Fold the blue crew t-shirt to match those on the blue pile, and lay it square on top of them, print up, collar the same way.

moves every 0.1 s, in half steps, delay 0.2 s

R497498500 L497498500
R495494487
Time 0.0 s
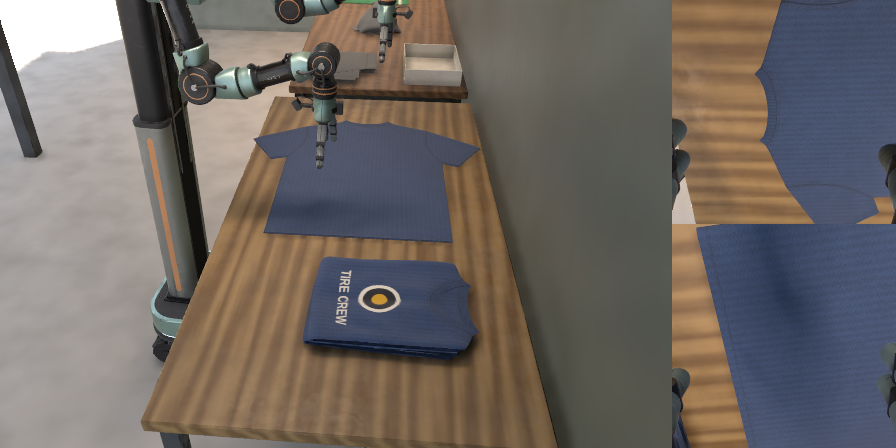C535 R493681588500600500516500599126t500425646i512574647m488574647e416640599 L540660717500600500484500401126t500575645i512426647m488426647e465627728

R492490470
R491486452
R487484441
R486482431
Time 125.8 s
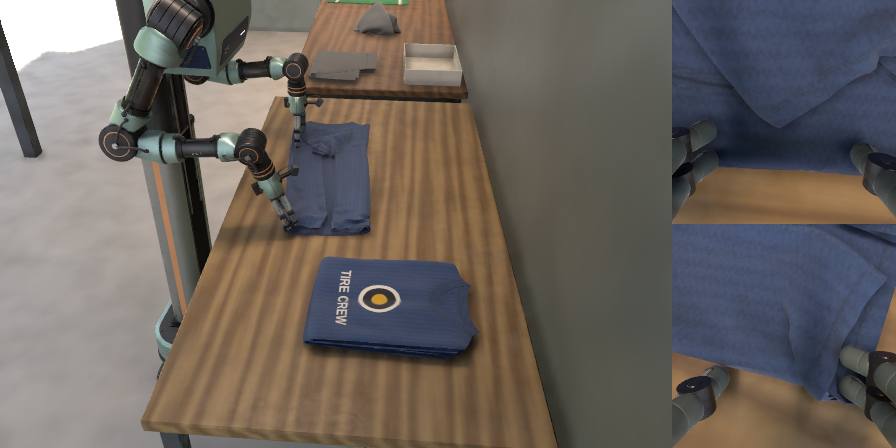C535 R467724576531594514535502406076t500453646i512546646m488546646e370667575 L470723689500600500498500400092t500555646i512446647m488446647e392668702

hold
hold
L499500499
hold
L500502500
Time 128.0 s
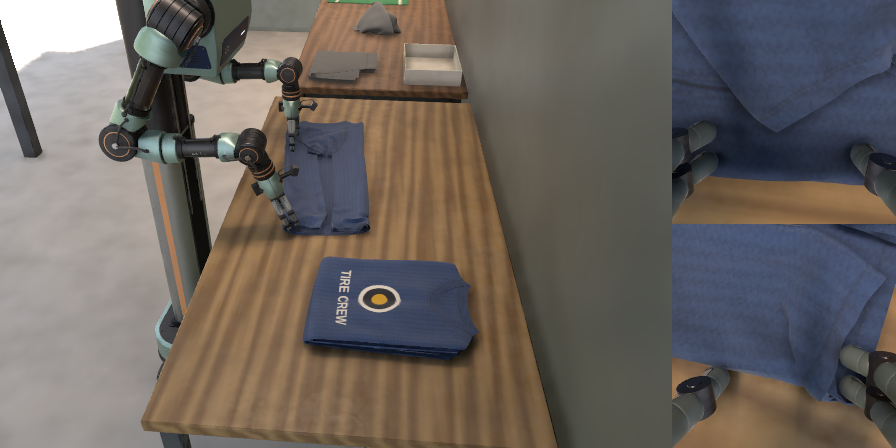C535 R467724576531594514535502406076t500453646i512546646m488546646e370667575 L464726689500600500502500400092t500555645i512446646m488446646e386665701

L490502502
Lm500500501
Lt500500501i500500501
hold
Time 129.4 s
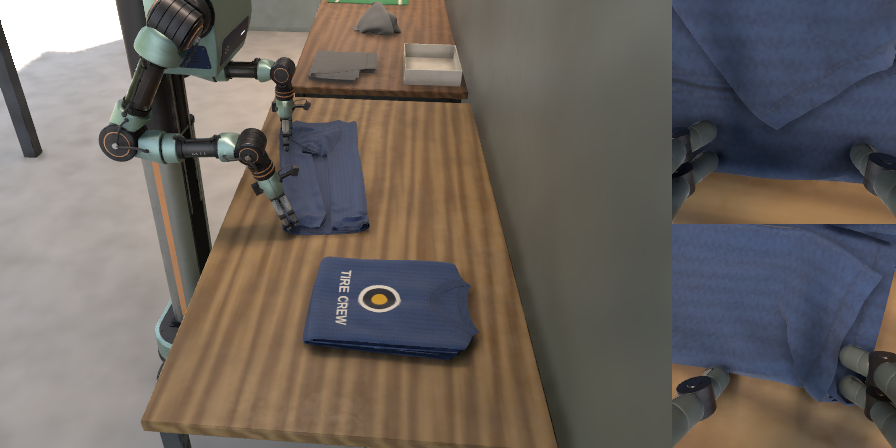C535 R467724576531594514535502406076t500453646i512546646m488546646e370667575 L459726689500600500507500400092t500555646i512446647m488446647e380661699

L479500499499494501500
L479500499
L479502499500496500500
L482500499499496499500
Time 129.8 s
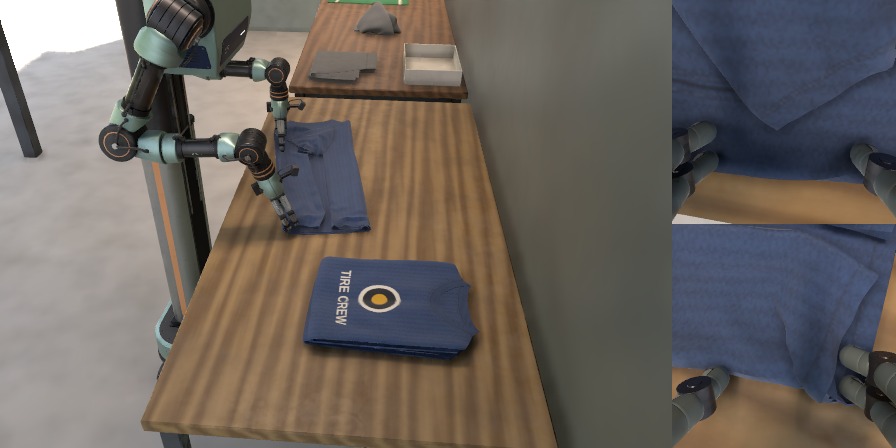C535 R467724576531594514535502406076t500453646i512546646m488546646e370667575 L455726689500600500510500401092t500555646i512446646m488446647e377658697

L484500499500496500500
L486502500500496500500i500500501
L492502500
hold
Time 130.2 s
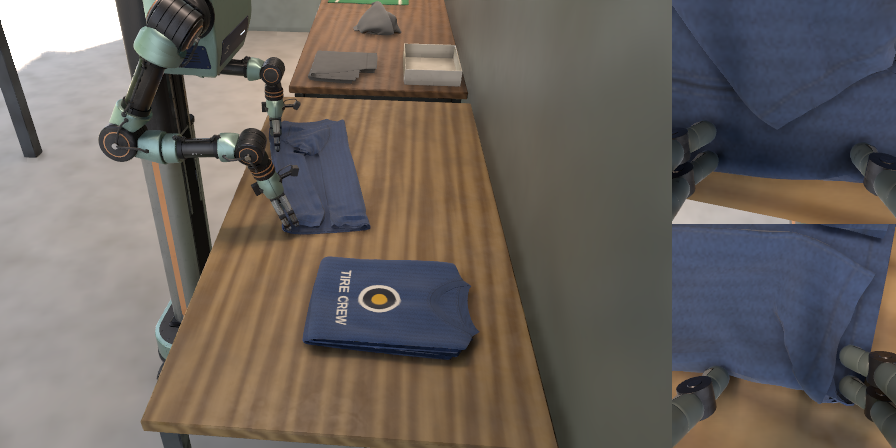C535 R467724576531594514535502406076t500453646i512546646m488546646e370667575 L451726688500600500513500401092t500555646i512446646m488446647e374655695

Lt500500499
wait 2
R501494501 L500496500
R500488503 L500488500
R499482501 L503482500t500499501
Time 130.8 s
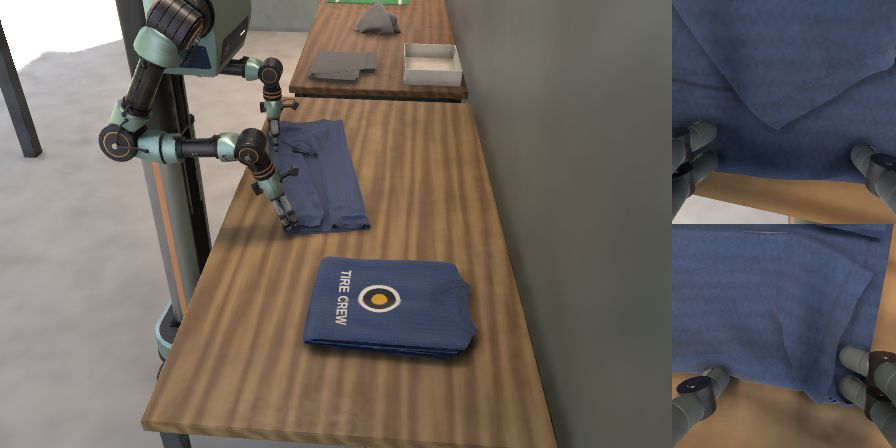C535 R467724576531594514535502406076t500453646i512546646m488546646e370667575 L450726688500600500514500401092t500555645i512446647m488446647e373654694

R500480500t500501500i500499500m500499500 L506480500
R503478500501502501500 L508480500499502499500t500496501i500502500m500502500
R506476500504508501500 L516480501500506497500t500491500i500506500m500507500
R510476498506510503500t500502500i500498500m500498500 L527480504500510494500t500498500i500503500m500503500
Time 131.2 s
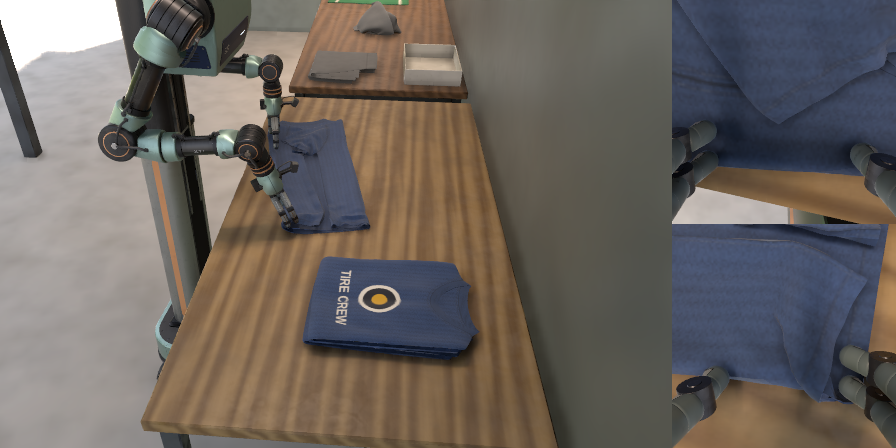C535 R467721576531594514535502406076t500453646i512546646m488546646e370667575 L451723688500600500514500401092t500555645i512446647m488446647e372654693

R517478497506510503500t500507500i500495500m500495500 L535482504500510494500t500495500i500504500m500505500
R524476498506512503500t500503500i500497500m500497500 L544480503500510494500t500489500i500508500m500509500
R525476499506512503500t500508499i500493500m500493500 L551480505500510494500t500501500i500502500m500502500
R528474499507512501500t500499500i500500501m500499500 L554480502498510493500t500495500i500507500m500507500
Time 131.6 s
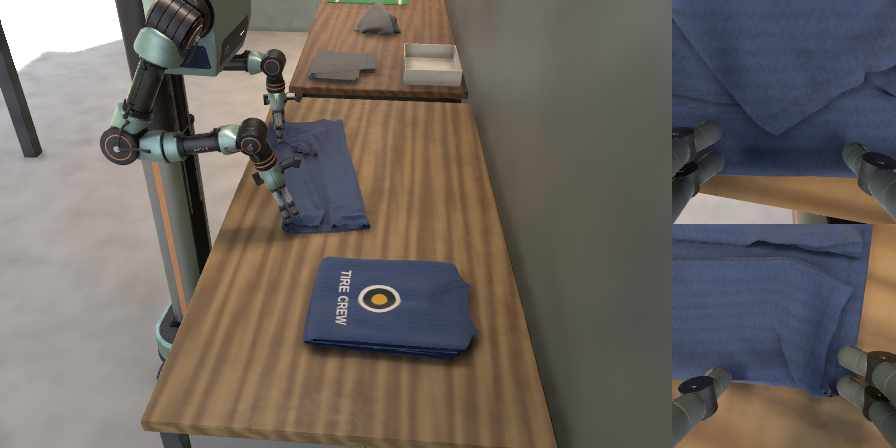C535 R469716576531594515529506405071t500456646i512544646m488544646e372668572 L455719689503600500508499400082t500550646i512450647m488450647e375656696

R530476498506510500500t500499500i500500501 L557480499500510494500t500506500i500499500m500498500
R530476498507512501500i500501500 L558478495501510493500t500501500i500501500m500501500
R530478498509514503500t500501500m500499500 L561478492500512492500m500499500
R534476499511516503500t500501500i500499499m500499500 L568476487500516492500t500499500
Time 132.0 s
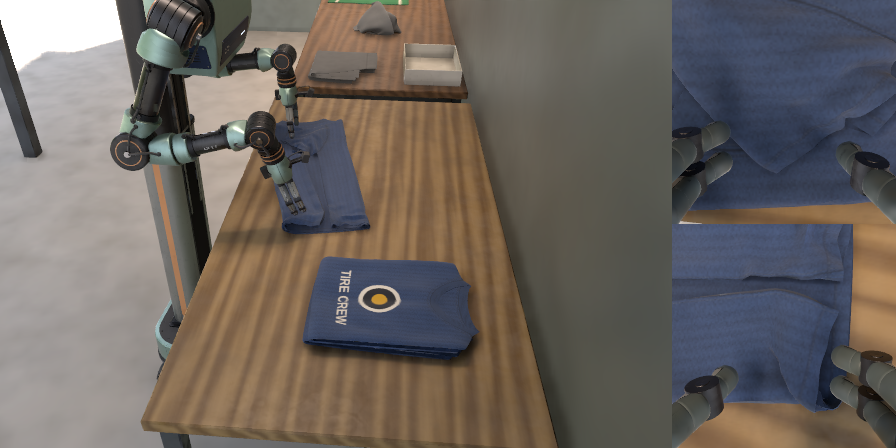C535 R475711576531594516521510403065t500459645i512541647m488540646e379671570 L467715689507600499501499400072t500545646i512456647m488457647e384663701

R537476502511518503500i500499500 L575474486500518492500t500500499
R541474503511518503500t500503500i500498500m500498500 L582472484500516492500t500498500i500501500m500502500
R543474505510516501500t500506500i500495500m500495500 L587472484500516492500t500492499i500506499m500507499
R545476505510516501500t500503500i500498500m500498500 L590472484500516492500t500497500i500502500m500502500
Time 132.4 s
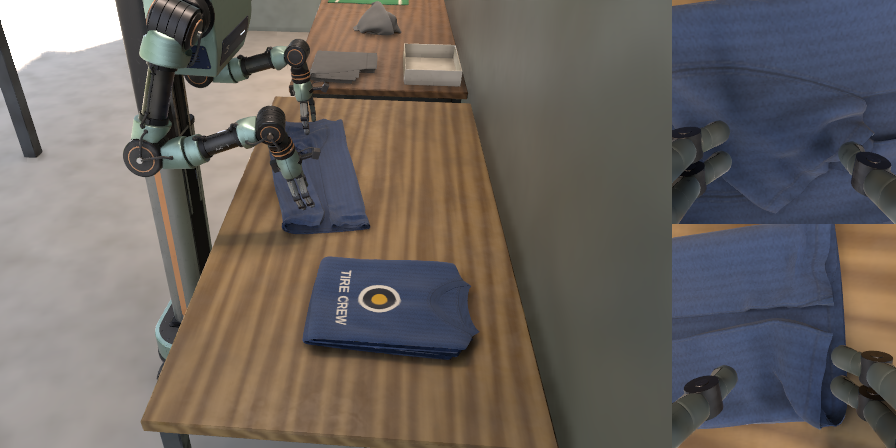C535 R481707575531593520510517402064t500459645i512540646m488540646e387674568 L480710687513599498490499400074t500547646i512455647m488456647e397671699

R547476506511516503500 L594468483500516492500t500489499i500508499m500508499
R548476508511516503500t500499500i500499500m500499500 L594468483500516492500t500499500i500501500m500501500
R548476510510518501500t500501500 L596470481500516492500i500501500
R548476510510518501500t500501500 L594470480500516492500t500502500i500500501m500499500
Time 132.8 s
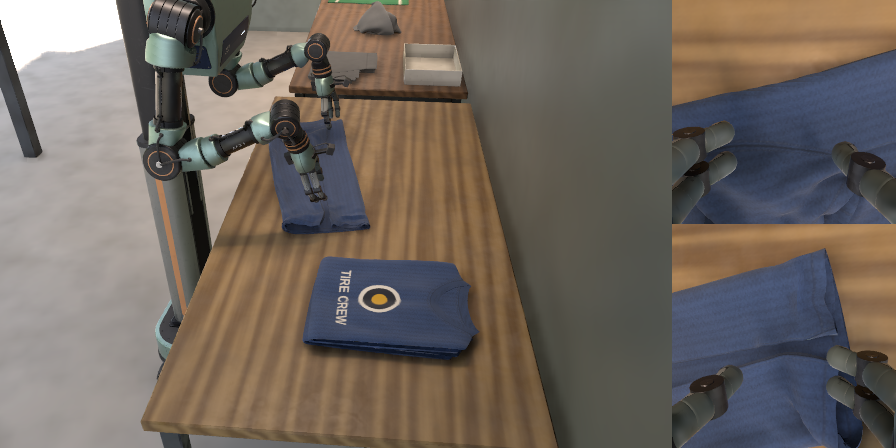C535 R492701577532592523496526404058t500463645i512537647m488537646e401677569 L502703683519598496477500403061t500539645i512460646m488462646e422678696

R547476512510516501500 L593470481498516490500t500499500i500501500m500501500
R545476510510516501500t500502500i500498500m500498500 L590470481500516489500t500497500i500502500m500502500
R545476510510516501500t500506499i500495499m500495499 L584472481501516490500t500492500i500506500m500506500
R543476510511518503500t500503500i500498500m500498500 L577474480500516492500t500498500i500502500m500502500
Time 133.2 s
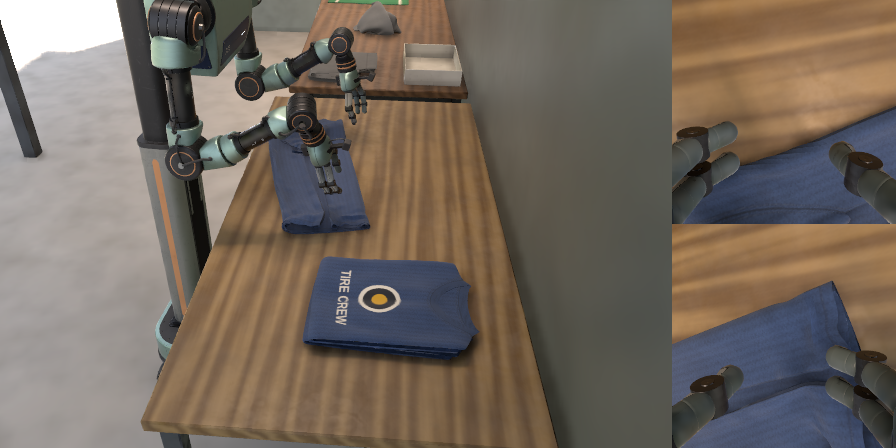C535 R502697579534590526485532406056t500463646i512537647m488537646e410678572 L520698679523597494467502405062t500540645i512461647m488461646e437678694

R541478512511518503500t500507499i500494500m500495500 L573474482498516490500t500492499i500507499m500507499
R537480513510516504500t500498501i500500501m500500501 L568476482498516493500t500501500i500501500m500500501
R536478515510514507500t500498500 L563476480501514499500i500501500m500500501
R534478513509514508500i500501500m500501500 L559478473501514501500t500503501
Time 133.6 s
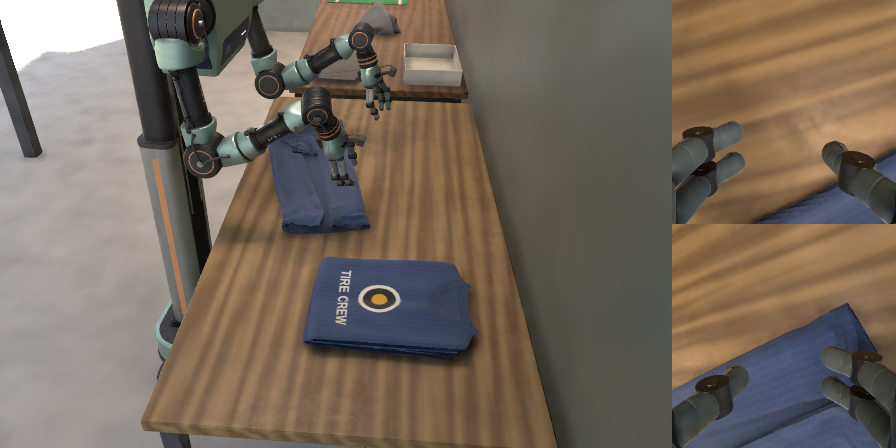C535 R512692581536589529472539412046t500469645i512532646m488532646e423677576 L539693675529595490456504410049t500533645i512466646m488467646e455674692

R534480513509514511500t500499500 L556480468500514503500t500500501i500501500m500501500
R536482515509514511500m500499500 L553478462500514503500
R536480518509514511500i500499500 L549478458502512504500t500499500
R533480518509514511500t500501500 L546480452502512504500i500501500
